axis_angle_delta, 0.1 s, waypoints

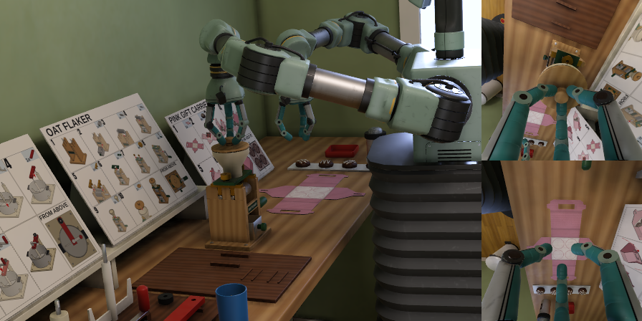R 428 -238 199, 0 0 -100, 80 -60 0, 35, tips 0 -26 147, 22 13 147, -22 13 146. L 541 43 260, 0 -1 -100, 76 65 -1, 19, tips 0 17 146, 15 -8 147, -15 -9 146. Base. Camera 17 1798 670, 27 -93 -25, -96 -25 -9

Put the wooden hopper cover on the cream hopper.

right position: 0.0 0.0 0.0; rotation: 0.98 -0.18 -0.11 0.7; gripper: 3.6; index: 0.0 0.1 0.0; middle: 0.0 0.0 0.0
left position: -0.1 0.0 -0.5; rotation: 0.69 -0.29 0.66 0.7; gripper: 0.3; thumb: 0.0 -0.5 -0.2; index: -0.9 0.4 -0.4; middle: 0.7 0.3 -0.3
base: 0.0 0.0 0.1
